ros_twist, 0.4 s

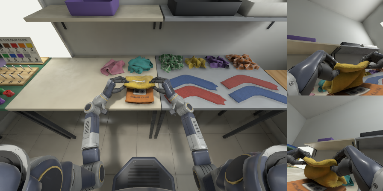R 542 -48 881, 52 82 -23, 41 0 91, 3, tips 16 35 125, 23 54 126, 5 53 126, -13 49 122, -27 49 109. L 545 104 881, 53 -81 -23, -41 0 -91, 3, tips 16 -36 124, 23 -54 126, 4 -55 125, -13 -48 122, -28 -49 110. Base. Head 0 52. Camera 108 0 1324, 61 0 -79, 0 -100 0

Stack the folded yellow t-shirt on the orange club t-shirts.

right_twist: {linear: {x: -0.059, y: -0.002, z: -0.065}, angular: {x: 0.00, y: 0.00, z: 0.00}}
right_gripper: {position: 0.000}
right_thumb: {thumb_x: 0.000, thumb_y: 0.000, thumb_z: 0.000}
right_index: {index_x: 0.000, index_y: 0.000, index_z: 0.000}
right_middle: {middle_x: 0.000, middle_y: 0.000, middle_z: 0.000}
right_ring: {ring_x: 0.000, ring_y: 0.000, ring_z: 0.000}
right_little: {little_x: 0.000, little_y: 0.000, little_z: 0.000}
left_twist: {linear: {x: -0.060, y: -0.002, z: -0.065}, angular: {x: 0.00, y: 0.00, z: -0.02}}
left_gripper: {position: 0.000}
left_thumb: {thumb_x: 0.000, thumb_y: 0.000, thumb_z: 0.000}
left_index: {index_x: 0.000, index_y: 0.000, index_z: 0.000}
left_middle: {middle_x: 0.000, middle_y: 0.000, middle_z: 0.000}
left_ring: {ring_x: 0.000, ring_y: 0.000, ring_z: 0.000}
left_little: {little_x: 0.000, little_y: 0.000, little_z: 0.000}
cmd_vel: {linear: {x: 0.000, y: 0.000}, angular: {z: 0.000}}
head: {pan: 0.00, tilt: 0.00}
